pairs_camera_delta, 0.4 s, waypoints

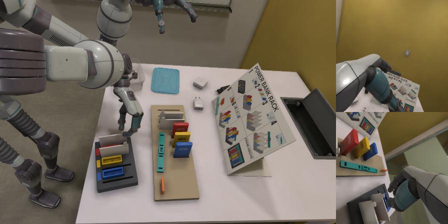R -172 69 867, -36 85 38, 70 52 -49, 17, tips 21 39 153, 33 77 155, 9 77 154. L 38 -343 831, 46 89 -2, -87 45 -22, 119, tips 21 14 152, 30 -130 154, 6 -130 154. Base. Camera 876, 10 -67 -74

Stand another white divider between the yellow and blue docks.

R: position x=+34 y=-28 z=+16 rotation rx=+2.9 ry=-16.7 rz=-18.3 grip=+1 thumb thumb_x=+0 thumb_y=+0 thumb_z=+0 index index_x=+0 index_y=+0 index_z=+0 middle middle_x=+0 middle_y=+0 middle_z=+0 | L: position x=-1 y=+1 z=+0 rotation rx=+0.0 ry=+0.0 rz=+0.0 | base forward=+0 left=+0 turn_left=+0.0
